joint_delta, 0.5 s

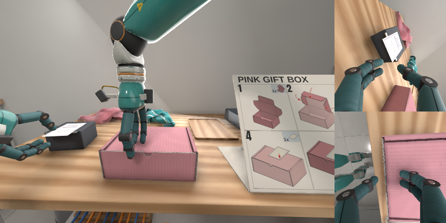R joints 120 18 -109 74 -57 64 -112, 459 79 99, -4 1 -100, 100 -2 -4, 46, tips 0 -35 145, 12 28 145, -12 28 145. L joints 15 7 21 130 -163 75 -30, 498 339 101, 87 1 -49, 46 -37 81, 30, tips 0 24 145, 12 -23 147, -12 -23 147. Torso joints 470. Base. Head 0 15. Camera 201 0 250, 97 0 -26, 0 -100 0

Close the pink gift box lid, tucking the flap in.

R498499499499500499500502t500500500i500503501m500500501 L478749349475485482969499t500500500i500500500m500500500 B500500500
